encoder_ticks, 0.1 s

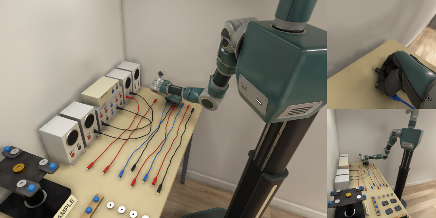R joints -6 19 48 70 -23 -97 148, 111 -613 -5, -7 -40 -91, -98 19 0, 3, tips 18 33 105, 19 58 107, 7 44 72, -10 40 64, -21 39 59. Torso joints 875. Base. Camera 475 440 776, -22 -77 -60, -97 25 4
1982,2262,2599,2844,1785,946,3731,3,18,33,105,19,58,107,7,44,72,-10,40,64,-21,39,59,875,0,0,2048

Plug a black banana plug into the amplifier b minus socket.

1982,2261,2598,2844,1785,947,3732,0,19,40,102,20,52,103,7,44,69,-10,40,62,-20,39,56,875,0,0,2048
